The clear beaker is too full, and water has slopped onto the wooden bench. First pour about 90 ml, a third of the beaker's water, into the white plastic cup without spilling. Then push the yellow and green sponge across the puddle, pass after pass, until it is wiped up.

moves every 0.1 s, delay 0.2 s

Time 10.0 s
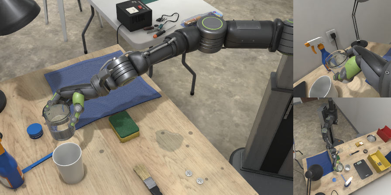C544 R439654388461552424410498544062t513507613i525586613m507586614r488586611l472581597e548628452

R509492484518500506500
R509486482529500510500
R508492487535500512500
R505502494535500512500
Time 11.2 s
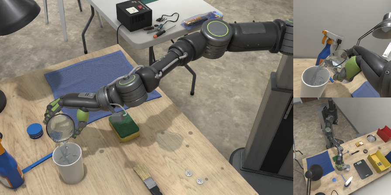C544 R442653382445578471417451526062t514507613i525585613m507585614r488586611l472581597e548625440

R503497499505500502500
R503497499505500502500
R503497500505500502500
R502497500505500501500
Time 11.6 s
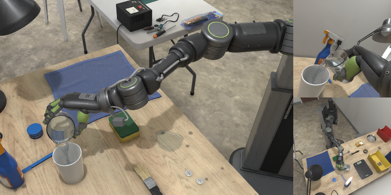C544 R442653381443579477418447523062t514507613i525585613m507585614r488586611l472581597e548625439

R502497500505500501500
hold
R502499503492500498500
R501500505482500495500
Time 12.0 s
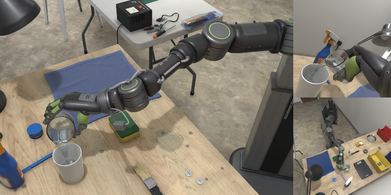C544 R442653381442579481419445519062t514507613i525585613m507585614r488586611l472581597e549625437

R500499506480500494500
R501498505483500495500
R502495503482500494500
R502493503478500493500
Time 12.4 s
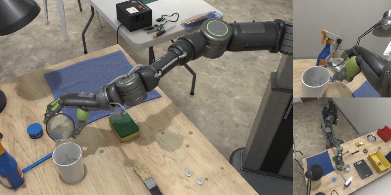C544 R441653382448577463415457531062t514507613i525585613m507585614r488586611l472581597e548625442

R501494505475500492500
R500497508474500492500
R499501510477500492500
R498504511480500493500
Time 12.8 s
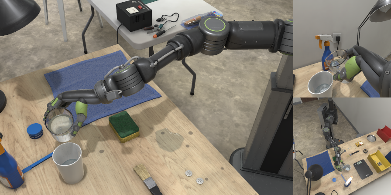C544 R441652383456566439411479542062t514507613i525586613m507585614r488586611l472581597e548627448

R497503513484500495500
R497500514489500497500
R499499510494500499500
R501498504
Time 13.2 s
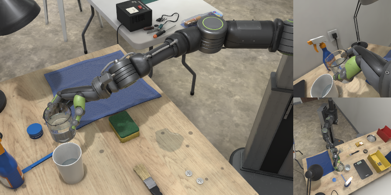C544 R439654387461553425410497544062t514507613i525586613m507585614r488586611l472581597e548628452

R502498500500500500500
hold
hold
hold
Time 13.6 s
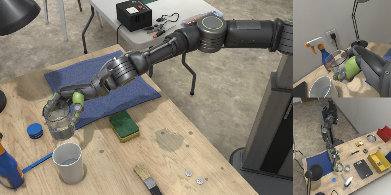C544 R439653388461552424410498544062t514507613i525586613m507585614r488586611l472581597e548628452

R503498501
hold
R507499502500498500500
R512500503499495499500
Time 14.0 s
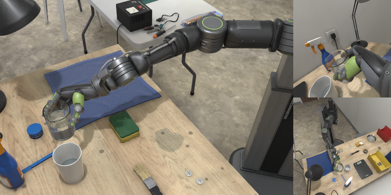C544 R439653388461552424410498544062t514507613i525586613m507585614r488586611l472581597e548628452

R521500505499492499500
R528500507499488499500
R536501508498484500500
R540503506498482500500
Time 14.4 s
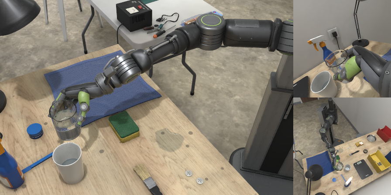C544 R446654390470552420406499535062t514507613i525586613m507585614r488586611l472581597e549631462

R539505500497481500500
R536509493498480499500
R531513483498480499500
R527516475498480499500
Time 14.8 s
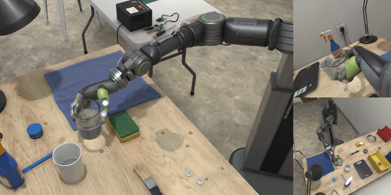C544 R461657390491549413401501511062t514507613i525586613m507585614r488586611l472581597e554638474

R523518472498481499500
R521519471498482499500
R517519476498485499500
R514518482499489500500
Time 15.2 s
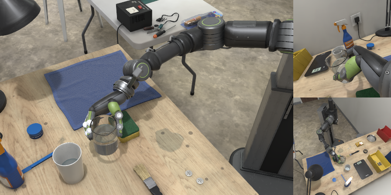C544 R471665380515547413401502484062t514507613i525586613m507585614r488586611l472581597e553641470

R509515490499494500500
R505513495500497500500
R503508499
R502504500
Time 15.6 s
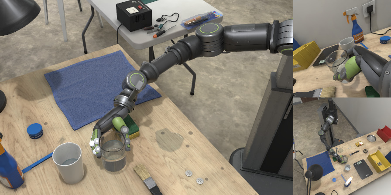C544 R474672375525545414404503474062t514507613i525586613m507585614r488586611l472581597e551643465

R502501501500500500500
hold
hold
hold
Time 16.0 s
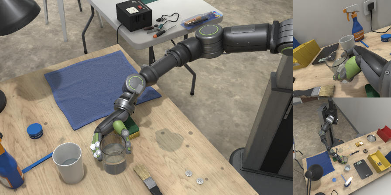C544 R475674374525546415404503473062t514507613i525586613m507585614r488586611l472581597e551643465

hold
hold
R501497500
hold
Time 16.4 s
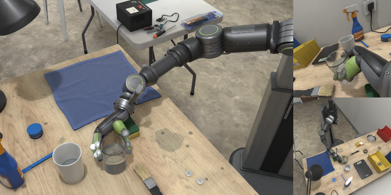C544 R474674375525546415404503473062t514507613i525586613m507585614r488586611l472581597e551643465

hold
hold
Rt503523498i500491501m500493500r500497500
Rt501500500i500499500m500499500r500499500
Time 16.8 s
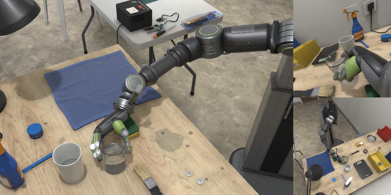C544 R474674374525546415404503473062t514507613i525586613m507585614r488586611l472581597e551643464

Rt500499500i500500499m500501500r500501500l500501500
R502499501t501500500i499500500m500502500r500502500l500502500
Rt501502500i500503499m500504500r500504500l500502499
Rt501501500m500504500r500504500l500502499
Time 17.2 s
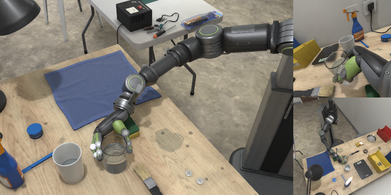C544 R474674374525546415404503473068t513502613i525587613m507586614r488586611l472582597e551643464

Rt502496500i501510497m500509500r500510500l500508497
Rt504492500i501514496m500514500r500510500l499512496
Rt504494500i501516495m500511500
R501499500t502499500i500509497l500507497
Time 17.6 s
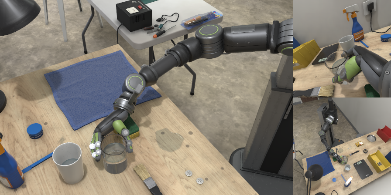C544 R474674375525545415404503473080t515498613i525593612m507596615r488597611l471590595e551643464

Rt500502501i500503499r500502499l500504498
Rr500503499l500503498
R502498502r500502500
R501494506t500501500r500502500
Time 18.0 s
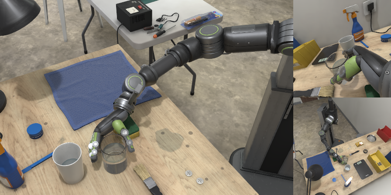C544 R474674375525546415404503473083t516497613i525600610m507602615r488600610l471596592e551643464

R499487511
R497479517
R496473521501499501500
R497471523503499502500
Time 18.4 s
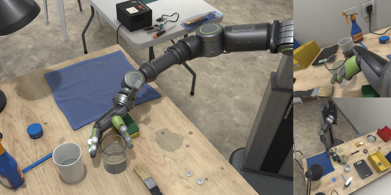C544 R473669378525546415404503473083t516498613i525600610m507602615r488602610l471595592e552642467

R501475520508498504500t500501500i500499500r500499500
R504484517514497506500
R507492515518495508500t500501500m500499500l500502499
R508498514521494509500r500499501
